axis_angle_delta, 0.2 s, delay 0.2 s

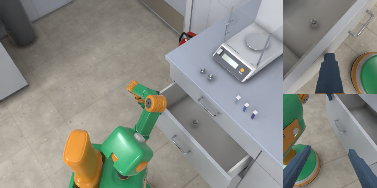R 305 -42 379, -24 72 -65, 95 32 -1, 80. L 145 393 220, 51 -5 -86, 0 -100 5, 0. Camera 250 -373 1627, -13 52 -84, 99 14 -6

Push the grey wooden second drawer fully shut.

right position: 0.1 0.1 0.0; rotation: -0.51 0.72 0.47 0.1
left position: 5.1 4.9 0.0; rotation: 0.53 -0.80 0.29 8.4
